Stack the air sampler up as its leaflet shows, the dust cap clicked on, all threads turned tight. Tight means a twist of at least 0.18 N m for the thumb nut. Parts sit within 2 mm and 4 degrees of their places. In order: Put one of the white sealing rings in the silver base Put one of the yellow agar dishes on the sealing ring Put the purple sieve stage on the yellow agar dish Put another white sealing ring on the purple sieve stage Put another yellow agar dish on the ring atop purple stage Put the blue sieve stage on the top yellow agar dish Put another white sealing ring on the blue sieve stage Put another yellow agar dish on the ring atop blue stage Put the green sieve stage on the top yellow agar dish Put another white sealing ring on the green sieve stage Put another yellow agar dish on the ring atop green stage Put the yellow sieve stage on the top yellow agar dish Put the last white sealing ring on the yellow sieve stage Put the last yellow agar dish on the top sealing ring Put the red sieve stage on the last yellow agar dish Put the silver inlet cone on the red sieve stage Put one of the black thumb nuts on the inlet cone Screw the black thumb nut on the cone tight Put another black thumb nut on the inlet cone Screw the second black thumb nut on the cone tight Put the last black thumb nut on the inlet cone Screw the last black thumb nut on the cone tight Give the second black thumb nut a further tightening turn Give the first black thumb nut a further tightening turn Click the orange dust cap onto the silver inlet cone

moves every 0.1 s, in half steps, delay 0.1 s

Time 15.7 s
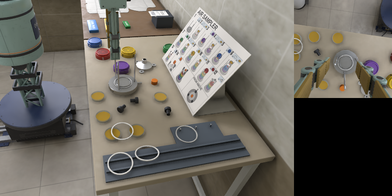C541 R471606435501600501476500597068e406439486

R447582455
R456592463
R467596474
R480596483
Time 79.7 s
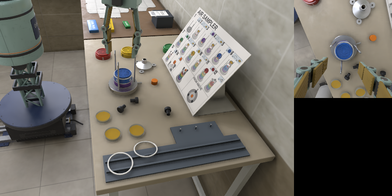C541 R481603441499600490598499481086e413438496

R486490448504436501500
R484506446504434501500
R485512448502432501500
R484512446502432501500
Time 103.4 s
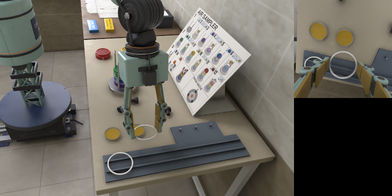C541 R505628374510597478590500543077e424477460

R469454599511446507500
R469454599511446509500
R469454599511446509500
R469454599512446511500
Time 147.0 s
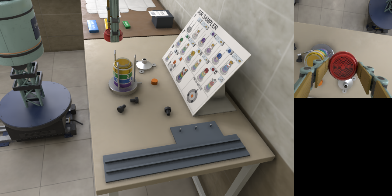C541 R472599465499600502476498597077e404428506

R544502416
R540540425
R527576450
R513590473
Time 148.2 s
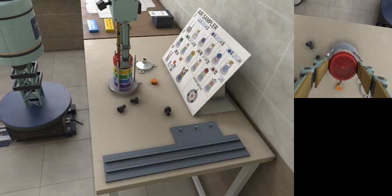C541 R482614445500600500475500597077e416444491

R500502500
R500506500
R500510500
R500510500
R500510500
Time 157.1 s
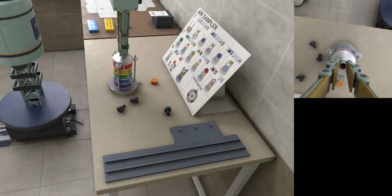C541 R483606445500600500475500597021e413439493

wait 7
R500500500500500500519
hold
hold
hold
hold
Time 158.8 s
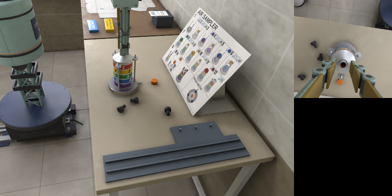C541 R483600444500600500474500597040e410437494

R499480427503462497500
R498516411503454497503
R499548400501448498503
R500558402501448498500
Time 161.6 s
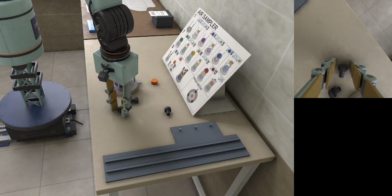C541 R482646405503600505417500555043e422476458

hold
R500500500
hold
hold
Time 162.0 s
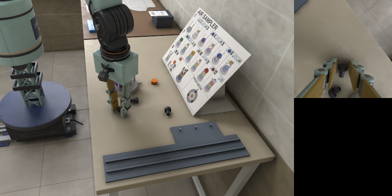C541 R482646405503600505417500555025e422476458

hold
hold
hold
R500478500
R501452502
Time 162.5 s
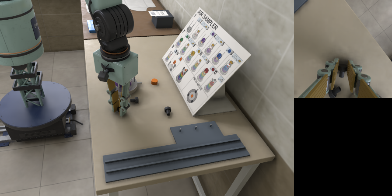C541 R482646405503600505417500555024e422476458

R502420508495500504500
R504408513490498507500
R507410523481496514500
R509426531474494518500
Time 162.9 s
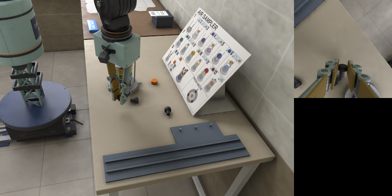C541 R483628408500600498416501554024e419463468

R511444536471494523500
R509450537470492524500
R511450536467492522500
R511450538466492520500
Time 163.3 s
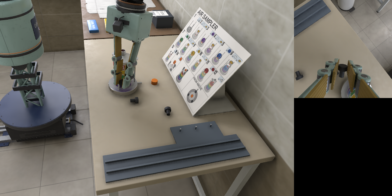C541 R485618414489597480413500550024e423457480

R511448538465494521500
R511450538465494521500
R512454540463494522500
R513458542463492522500
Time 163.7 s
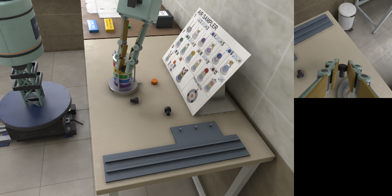C541 R487606423478586455411501545024e430452500

R513464542461492522500
R515470542460492520500
R515478542460494518500
R513482542460494518500
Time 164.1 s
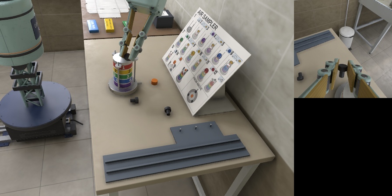C541 R489600430472571436409500540024e437453511

R513488542460492518500
R513492542460492518500
R515498544459492516500
R515500544459494516500
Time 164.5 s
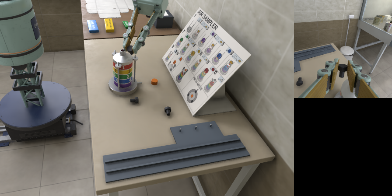C541 R492598440469546416406500535024e450464526

R513500544457494517500
R513504542456492515500
R513512542458492515500
R511524538464494513500
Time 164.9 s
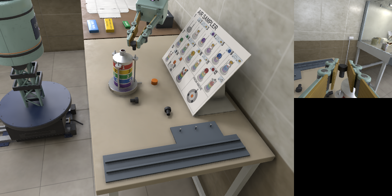C541 R495598448471518406404500529024e462479536

R507536525473496508500
R503542511485498505500
R501530502
R501512502
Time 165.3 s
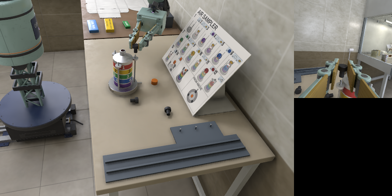C541 R496604451472505404404500528024e469492539

hold
hold
hold
R499504498
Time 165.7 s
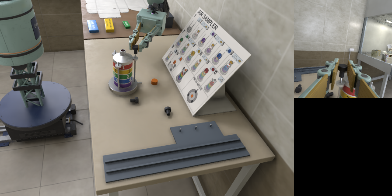C541 R496605452472505404404500528024e469493539

R500508500
R500512500
R500512500
R500510500
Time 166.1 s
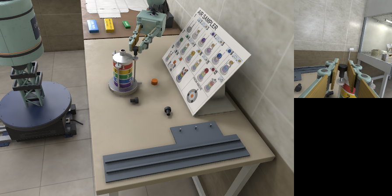C541 R496607452472505404404500528024e470495539

R500512500
R500510500
R500510500
hold
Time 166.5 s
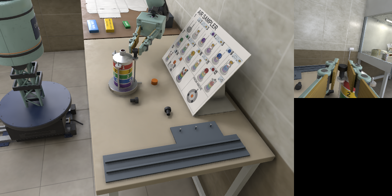C541 R496609451472505404404500528024e471497538

hold
R500500500
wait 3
R500500500500500500514
hold
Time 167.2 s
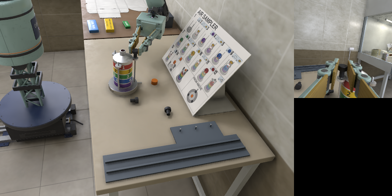C541 R496609451472505404404500528024e471497538

hold
hold
hold
hold
R501500502508500498500
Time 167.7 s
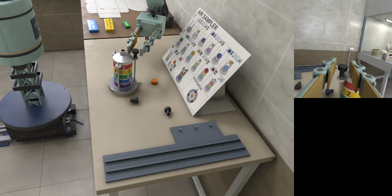C541 R496609451472505404404500528038e471497538

R501500502515500495500
R501496502527500492500
R500496500536500489500
R499492498542500487500
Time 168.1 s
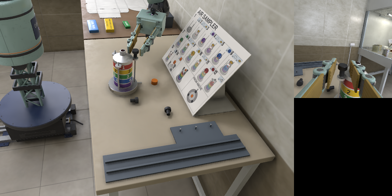C541 R496609452473515405404500528038e468490538

R499492496544500487500
R499494496546500486500
R499494496546502486500
R499494496547502488500
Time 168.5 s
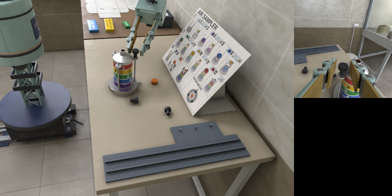C541 R496607451476546415404500527038e453466533

R499494496548500488500
R499494496548500486500
R498494494546500486500
R500498494546500486500
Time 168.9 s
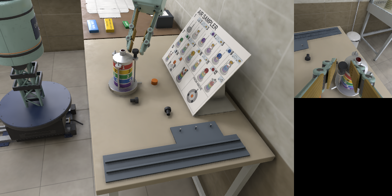C541 R495607451479569431404499528038e443455526

R498498494546500486500
R496496493548500486500
R498498492548500486500
R498498492546500486500
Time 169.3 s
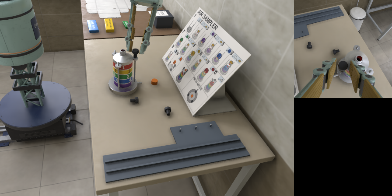C541 R495606450487590458404499528038e428444513

R498500494546500486500
R496500495544500487500
R498500492542502487500
R499502496534502490500
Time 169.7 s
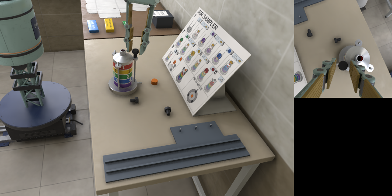C541 R495605448496599486404500527038e421442501

R499502498525500493500
hold
R498502501
hold
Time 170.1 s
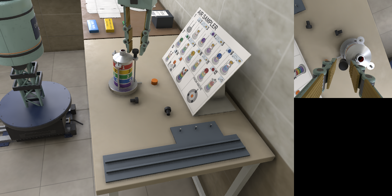C541 R495605448500600499404500528038e419443496

hold
R500500500500466500494
R500500500500432500500
R500500500500414500500
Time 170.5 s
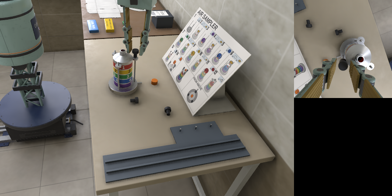C541 R495605448500600500401500513033e419443495

R500500500500414500500
R500500500500414500500
R500500500500414500500
R500500500500416500489
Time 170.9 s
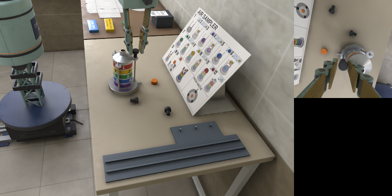C541 R495605448500600500412500453032e419443495

R500500500500442500500
hold
R500500500500496500500
R500500500500502500500
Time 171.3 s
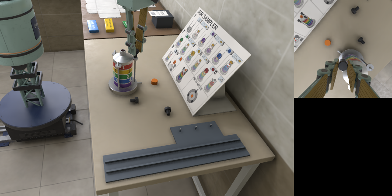C541 R495605448500600500433500426025e419443495

R500500500500528500496
R500500500500560500500
R500500500500580500500
R500500500500584500500
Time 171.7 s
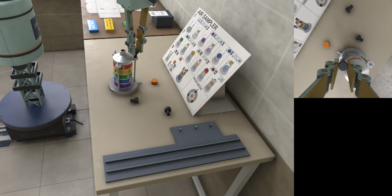C541 R495605448500600500415500447025e419443495

R501500502500584500500
R501500502500584500500
R500500500500584500500
R500500500502584499500
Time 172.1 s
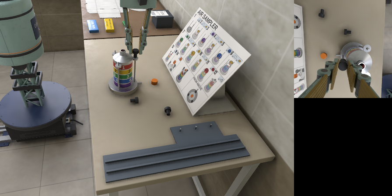C541 R494605448500600500400500497025e419443495

R500500500500582500500
R501500502500584500500
R501500502500584500500
R500500500502584499500
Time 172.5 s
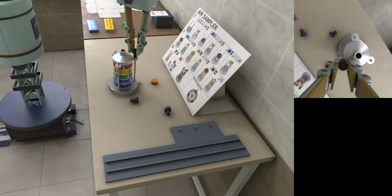C541 R494605448500600499421500561025e419443495

R502500499500584500500
R502500499500584500500
R502500501500584500500
R502500499499584498500
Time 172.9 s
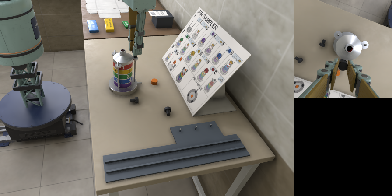C541 R494606448499600500469500595025e419444495

R502500499499584498500
R502500499500584500500
R502500499500584500500
R502500499500582500500
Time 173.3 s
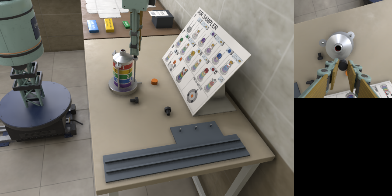C541 R494606448499600500529500596025e419444495

R502500499499582498500
R502500499499584498500
R502500499499584498500
R502500499500584500500
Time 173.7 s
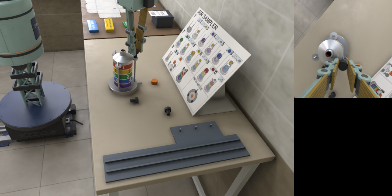C541 R494606448500600500578500563025e419444495

R502500499500584500500
R502500499499584498500
R500500500499584498500
R500500500500584500500
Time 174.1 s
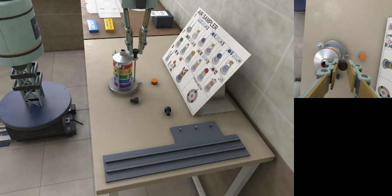C541 R494606448500600500600500507025e419444495

R500500500500584500500
R500500500500584500500
R500500500500582500500
R500500500500584500500
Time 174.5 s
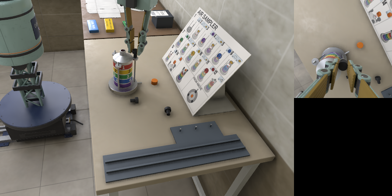C541 R495606448500600500586500449025e419444495

R500500500500584500500
R500500500500584500500
R500500500500584500500
R500500500500584500500
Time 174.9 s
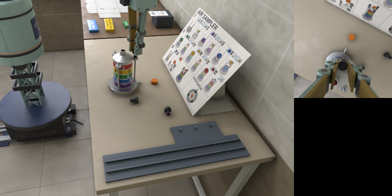C541 R495606448500600500549500413025e419444495

R500500500500584500500
R500500500500584500500
R500500500500582500500
R500500500500562500500
